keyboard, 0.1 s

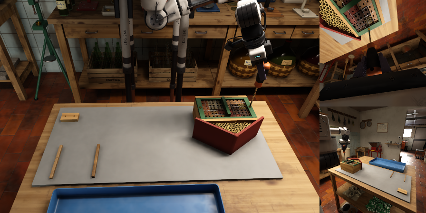R 374 481 713, 44 89 -7, 18 -1 98, 33. Base. Camera 754, 2 67 74, 100 -2 0

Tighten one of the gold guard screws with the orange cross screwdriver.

> q1 x32
